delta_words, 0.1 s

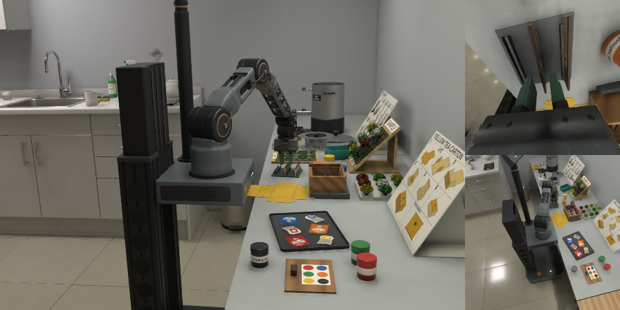R 213 557 2045, 0 100 0, 96 0 -28, 26. Base. Camera 616, -1 25 97, 100 3 0

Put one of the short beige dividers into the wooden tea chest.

R down 20 tipaway 0 close 4
